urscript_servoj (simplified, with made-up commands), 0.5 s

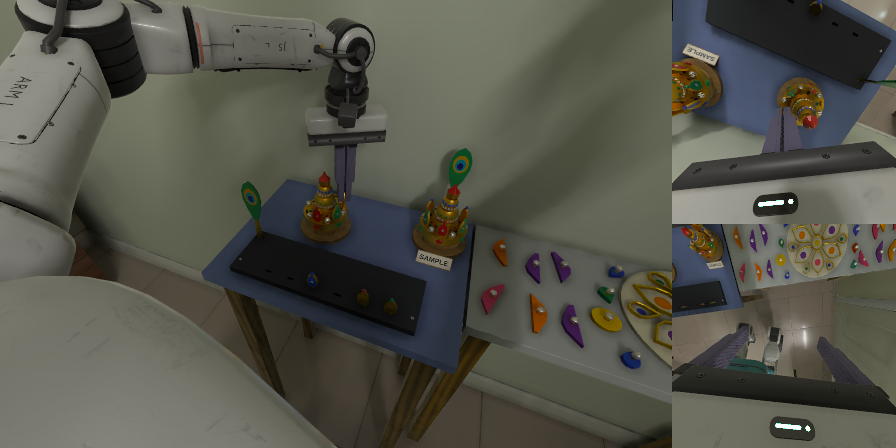R joints 155 25 -126 81 -35 102 -138, 404 -175 362, 0 0 -100, 0 -100 0, 128. L joints 113 49 -118 81 -74 83 74, 525 341 72, 0 0 -100, -72 69 0, 2. Torso joints 215. Base. Head 38 43. Camera 135 52 437, 58 46 -68, 62 -78 0
right: servoj([2.7120, 0.4431, -2.1963, 1.4057, -0.6164, 1.7781, -2.4122])
right: rq_move(0)
left: servoj([1.9717, 0.8540, -2.0523, 1.4224, -1.2867, 1.4484, 1.2973])
left: rq_move(251)
set_torso([0.215])
set_base([0.000, 0.000, 0.0000])
set_head([0.6707, 0.7457])

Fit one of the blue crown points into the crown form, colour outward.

left: servoj([1.9588, 0.8556, -2.0550, 1.4274, -1.2945, 1.4328, 1.3004])
left: rq_move(254)
set_base([0.000, 0.000, 0.0001])
